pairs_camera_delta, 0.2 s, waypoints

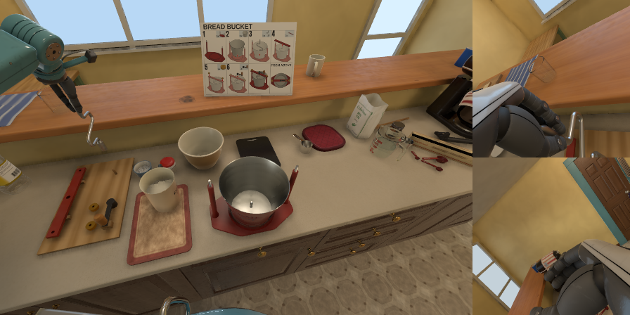R 484 -219 297, 8 -61 79, 100 6 -6, 40, tips 15 19 124, 21 74 125, 4 74 125. L -485 -152 572, 0 70 72, 82 42 -40, 2, tips 15 -37 124, 24 -52 125, 6 -56 126. Base. Head 5 46. Camera 642, 0 -70 -72

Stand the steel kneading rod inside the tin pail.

R: position x=+0 y=+0 z=+0 thumb thumb_x=+0 thumb_y=+1 thumb_z=+0 index index_x=+0 index_y=+0 index_z=+0 middle middle_x=+0 middle_y=+0 middle_z=+0 | L: position x=+40 y=-7 z=-23 rotation rx=-0.4 ry=+3.8 rz=+3.2 grip=-2 thumb thumb_x=+1 thumb_y=-8 thumb_z=-3 index index_x=-1 index_y=+3 index_z=-1 middle middle_x=+0 middle_y=+6 middle_z=-3 | base forward=+0 left=+0 turn_left=+0.0
